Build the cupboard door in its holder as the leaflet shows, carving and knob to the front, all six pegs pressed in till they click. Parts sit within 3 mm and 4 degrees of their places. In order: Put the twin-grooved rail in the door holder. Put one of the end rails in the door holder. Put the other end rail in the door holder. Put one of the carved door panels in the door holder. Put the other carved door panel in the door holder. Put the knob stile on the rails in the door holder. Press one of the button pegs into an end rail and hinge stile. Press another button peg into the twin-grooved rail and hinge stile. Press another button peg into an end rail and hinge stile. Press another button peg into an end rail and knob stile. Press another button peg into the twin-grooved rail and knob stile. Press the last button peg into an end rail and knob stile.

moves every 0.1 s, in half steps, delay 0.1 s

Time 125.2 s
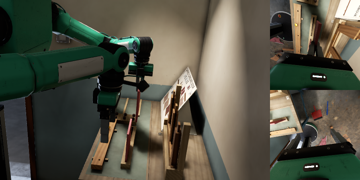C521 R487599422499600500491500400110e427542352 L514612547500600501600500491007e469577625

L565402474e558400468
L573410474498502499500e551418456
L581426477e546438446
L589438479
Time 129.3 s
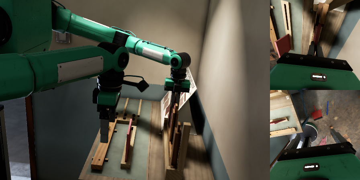C521 R487599422499600500491500400110e427542352 L555627537500600500600500491007e487567600

hold
L499500502
hold
hold
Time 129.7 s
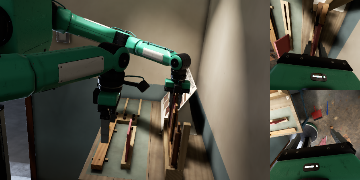C521 R488600422499600500491500400110e427542352 L555628537500600501600500492026e487567600

L497494503
L498490501
L498484501
L496474501
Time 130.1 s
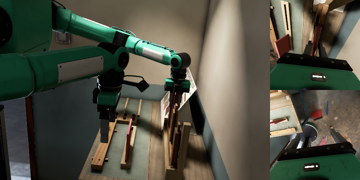C521 R487599422499600500491500400110e427542352 L555627537500600501600500492026e487567601

L494462500
L484456500500500500506
L470456496e500480515
L454462487
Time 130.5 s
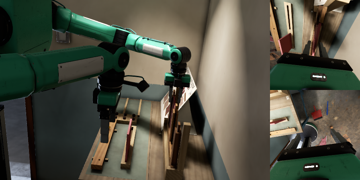C521 R487599422499600500491500400110e427542352 L554620537500600501600500492032e487564602

L435474480
L419492472
L409508463
L403522453
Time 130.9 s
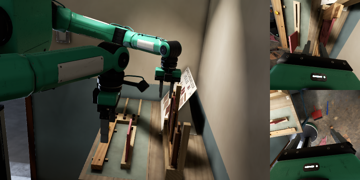C521 R487599422499600500491500400110e427542352 L540615532501600501600500492032e486563607

L403534446
L410542444
L416552444e499534475
L428554451
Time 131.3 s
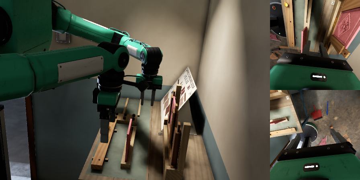C521 R487599422499600500491500400110e427542352 L520622520501600501600499492032e484570606

L441552459
L455544469
L468534479
L482524491
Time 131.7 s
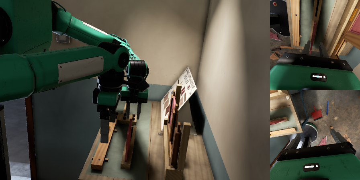C521 R487599422499600500491500400110e427542352 L507633510500600501600500492032e483578600

L493512496
L496504499
hold
hold
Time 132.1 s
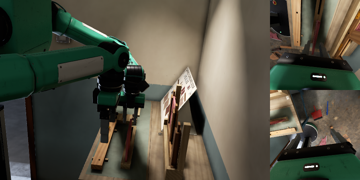C521 R487599422499600500491500400110e427542352 L504637509500600501600500492032e482580599

hold
hold
L499498504
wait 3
L497500503
L497504503
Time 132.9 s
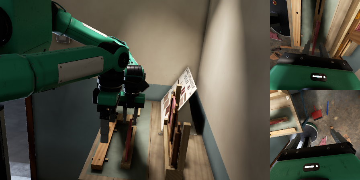C521 R487599422499600500491500400110e427542352 L504637509500600501600500492032e482580599

L499512502
L499520502
L499528502498502499500
L499532502
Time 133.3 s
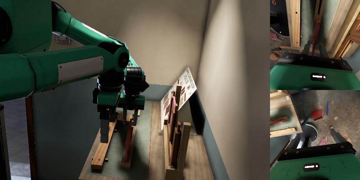C521 R487599422499600500491500400110e427542352 L504640509500600501600500492032e482581599

L499530504500500500500
L497524503
L498514501
L498506501500500500468
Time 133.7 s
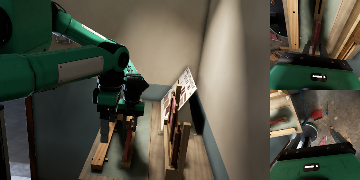C521 R487599422499600500491500400110e427542352 L504647509500600500600500491032e480584598

hold
hold
hold
hold
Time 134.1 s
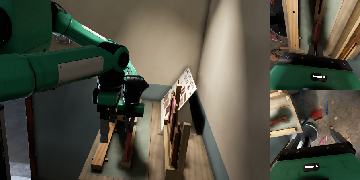C521 R487599422499600500491500400110e427542352 L504648509500600500600500491007e480584598

L499496502
L499494502
L499486502
L498478501
L499466502
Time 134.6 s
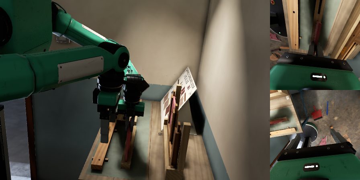C521 R487599422499600500491500400110e427542352 L505646509500600500600500491007e480584598

L499454502
L506436500
L514422495
L524408490
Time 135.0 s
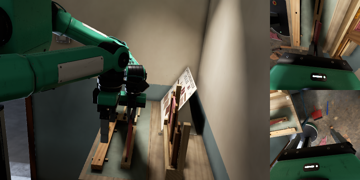C521 R487599422499600500491500400110e427542352 L506634509500600500600500491007e482580599

L535398487e531446479
L548392482e533440472
L558392477e531440461
L569396475
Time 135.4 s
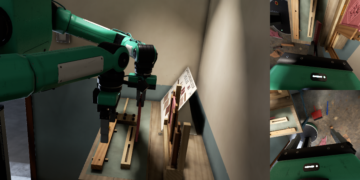C521 R487599422499600500491500400110e427542352 L516612505500600500600501491007e489569594

L578400474
L584406473
L584416473
L581430477499500498500
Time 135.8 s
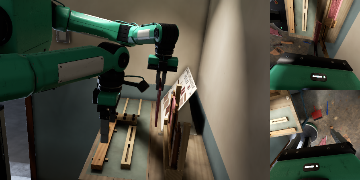C521 R487600422499600500491500400110e427542352 L534591498499600501600501491007e495555583

L571446482
L555462488
L539476494
L521488498
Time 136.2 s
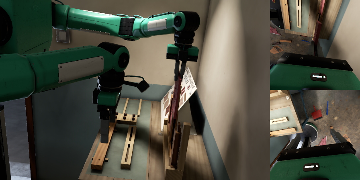C521 R487599422499600500491500400110e427542352 L548581494499600500600501491007e497545570

L508494500
hold
hold
L497498503
hold
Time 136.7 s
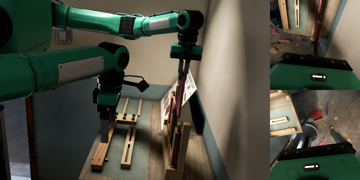C521 R487599422499600500491500400110e427542352 L551580494500600500600500491007e497544568

hold
L497498503
L499500504
L499506504
L499516504
L499526504
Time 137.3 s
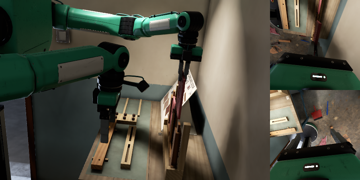C521 R487599422499600500491500400110e427542352 L551581494500600500600500491007e497544568

L499532504
L497534503e499514498
L497534503e498512499
L497536503
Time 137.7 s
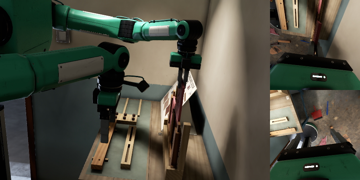C521 R487599422499600500491500400110e427542352 L551589494500600500600500491007e497548568

L497542503
L498558501
L498572501
L498580501
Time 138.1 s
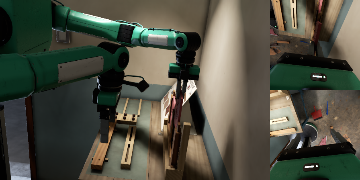C521 R487599422499600500491500400110e427542352 L551601494500600500600500491007e496553569

L499582504
L497576503
L495568503e492528490
L498552501
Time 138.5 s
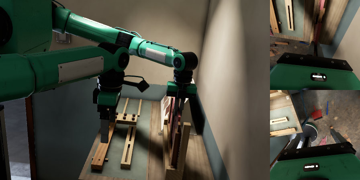C521 R487599422499600500491500400110e427542352 L551619494500600500600500491007e494562568

L498536501
L497522503
L497512503
L497504503
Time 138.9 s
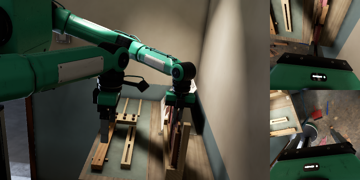C521 R487599422499600500491500400110e427542352 L551627494500600500600500491007e493566567

L498500501
hold
hold
L499502504500500500518
hold
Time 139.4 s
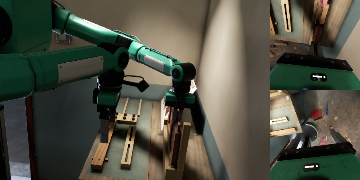C521 R487599422499600500491500400110e427542352 L551627494500600500600500491007e493566567

hold
L498496501
hold
L498494501
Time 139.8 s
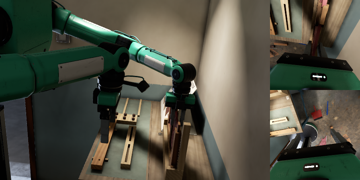C521 R487599422499600500491500400110e427542352 L551628494500600501600500491025e493567566

L497490503
L497482503
L495472503
L493462502
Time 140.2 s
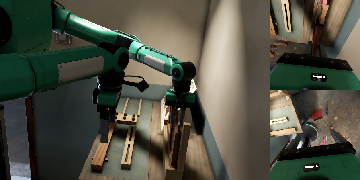C521 R487599422499600500491500400110e427542352 L551626494500600501600500491025e493566567

L484458506500500500540
L468456510
L452462518
L435474526e495500555
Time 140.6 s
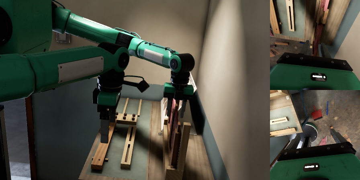C521 R487599422499600500491500400110e427542352 L548618495500600501600500491053e494563571

L418492536e490510566
L405510544e482522572
L399526551
L402538556
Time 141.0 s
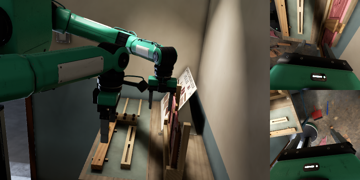C521 R487599422499600500491500400110e427542352 L531615502501600500600499491065e492566586

L405550559
L408558562
L414564564
L418566565
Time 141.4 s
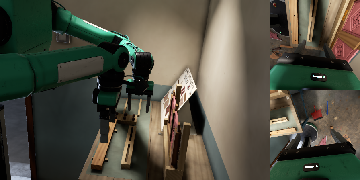C521 R487599422499600500491500400110e427542352 L510626514501600500600499491065e483574603

L422570564
L427576563
L432580560e449522557
L439580556e451518549
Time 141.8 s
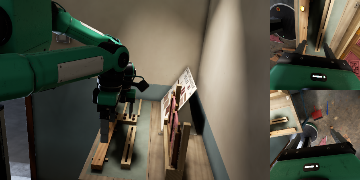C521 R487599422499600500491500400110e427542352 L493642528500600500600500491065e472581618

L447578550e454520539
L456572540e461518529
L467558530
L480542521
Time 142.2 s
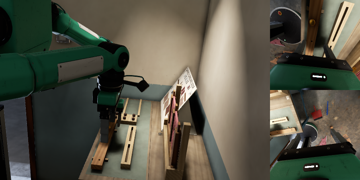C521 R487599422499600500491500400110e427542352 L481659539500600500600500491065e462585627

L486528513
L494514507
L497504503
L498500501
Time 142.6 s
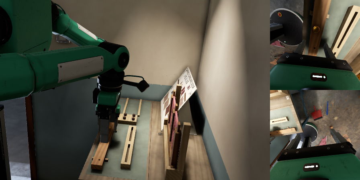C521 R487599422499600500491500400110e427542352 L478666542500600500600500491065e458587629

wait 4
L498498499
hold
hold
hold
L498502499
L500506500500498500500
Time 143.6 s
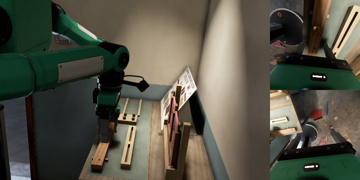C521 R487599422499600500491500400110e427542352 L478666542500600500600500491065e458587629

L499514502
L498522501
L498528499
L500526500
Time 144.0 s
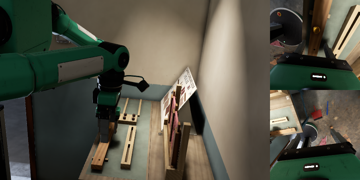C521 R487599422499600500491500400110e427542352 L478669542500600501600500492065e458588628

L498516501
L498508501501500498460
L498504501501500498460
L498500501500500500460
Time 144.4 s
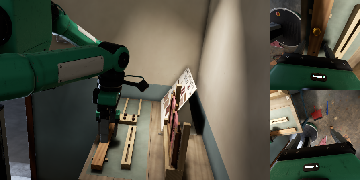C521 R487599422499600500491500400110e427542352 L478674542500600501600500492057e457590627

L499498502500500500490
L499498502500500500490
L499496502500500500490
L498494501500498500500
L498484499499496498500
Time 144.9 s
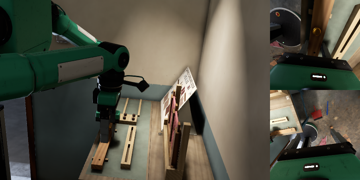C521 R487599422499600500491500400110e427542352 L478674542500600501600500492045e457590627

L499472498499494498500
L501456498498484493500
L504440495495474486500
L506430491491462481500
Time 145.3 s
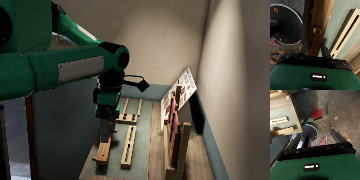C521 R487599422499600500491500400110e427542352 L479666542505600500600495502045e457589629

L509422488488450476500
L513418483485440471500
L518416478480436468500e495512496
L522418473474434468500e495520488
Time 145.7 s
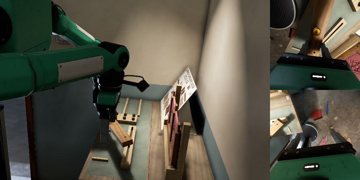C521 R487599422499600500491500400110e427542352 L482649538526597497588478543045e454589631

L525418469469434469500e496530478
L530422467465436468500e496536468
L535424464461438467500e498538460
L542426462457440468500e498542456
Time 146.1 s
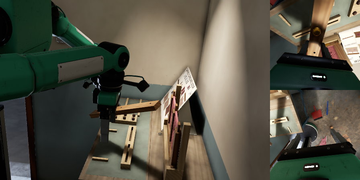C521 R487599422499600500491500400110e427542352 L489632531551586494547478585045e453595627

L546430461453444468500e497544451
L550436460448448469500e495544451
L556442461444450468500e491542450
L562448463440454469500e487540451
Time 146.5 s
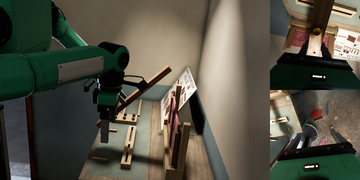C521 R487599422499600500491500400110e427542352 L500617522573568492503508600045e452605616

L568452465438458469500e484540452
L572462466436464470500e479538455
L575470469434468469500e475536456
L578476474430474468500e472534457
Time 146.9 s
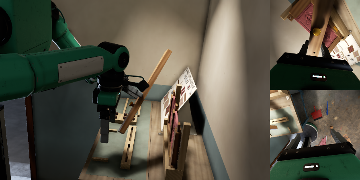C521 R487599422499600500491500400110e427542352 L516608514589545491480556580045e448614605

L579484476430478468500e472534457
L580492480431482471500e475530456
L578496482433488471500e478526452
L568500486442492476500e484520454
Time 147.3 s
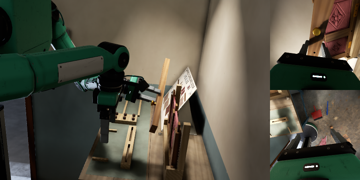C521 R487599422499600500491500400110e427542352 L534605509598518491486593535045e442622595

L558504491453496481500
L543502493469498485500e485516455
L530504496480498490500e478518452
L515502498489500495500e481514462
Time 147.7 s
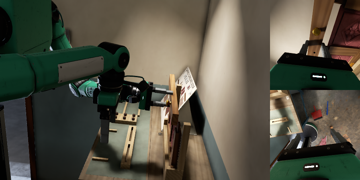C521 R487600422499600500491500400110e427542352 L547606507600502491498600504045e438626584

L506500500497500497500e486510475
hold
hold
hold
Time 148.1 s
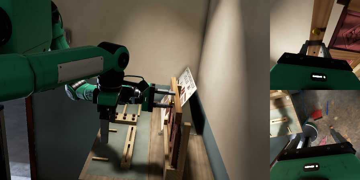C521 R487599422499600500491500400110e427542352 L548606506600500491500600500045e434629579

hold
L498498501
L499498502
L504500501e499502489
L508504500e495504482
L507508498e493504479
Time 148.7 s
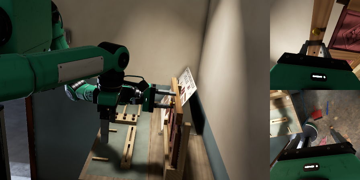C521 R487599422499600500491500400110e427542352 L549607506600500491500600500045e434629578

L504510499e491504481
L502514501502500501500e493504488
L499514504e494504492
L499516504e490504491
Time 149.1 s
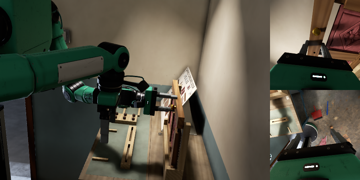C521 R487600422499600500491500400110e427542352 L551610505600501491499600501045e432630574

L498520501e485506486
L498522501e482506481
L499518502e482506481
L498514501e483506479
